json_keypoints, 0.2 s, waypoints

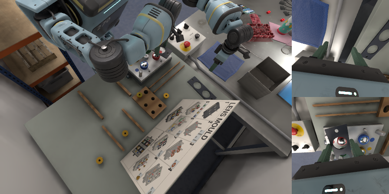R 411 20 124, 0 0 -100, 0 -100 0, 58. L 679 170 54, 0 1 -100, -10 -100 -1, 74. Base. Camera 618 -463 712, -18 35 -92, 81 58 6
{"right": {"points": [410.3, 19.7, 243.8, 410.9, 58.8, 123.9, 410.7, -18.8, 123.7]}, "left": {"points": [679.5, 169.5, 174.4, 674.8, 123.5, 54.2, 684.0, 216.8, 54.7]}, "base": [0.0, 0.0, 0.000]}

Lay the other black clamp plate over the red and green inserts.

{"right": {"points": [410.1, 19.1, 234.1, 410.7, 53.3, 114.2, 410.3, -13.9, 113.9]}, "left": {"points": [679.1, 169.0, 174.0, 674.4, 123.1, 53.7, 683.6, 216.3, 54.3]}, "base": [-0.1, 0.1, 0.000]}
